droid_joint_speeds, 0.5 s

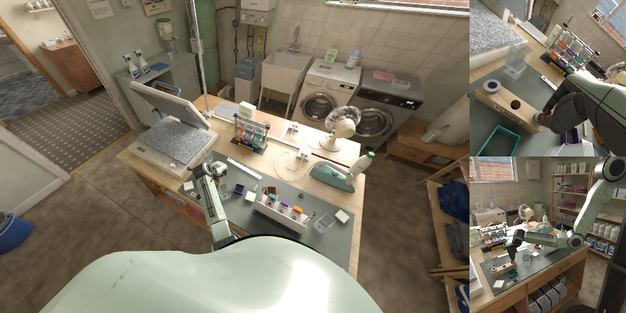R joints -53 14 86 -29 -76 52, 493 408 97, 1 0 -100, 100 4 1, 0, tips 21 42 148, 22 66 150, 8 54 76, -13 52 67. Torso joints 830. Base. Camera 95 40 944, 54 33 -78, 53 -85 0

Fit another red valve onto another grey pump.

[-0.01, -0.02, 0.00, -0.02, 0.03, 0.03, 1.00, 0.000, 0.000, 0.000, 0.000, 0.000, 0.000, 0.000, 0.000, 0.000, 0.000, 0.000, 0.000, 0.000, 0.000, 0.000, 0.000]
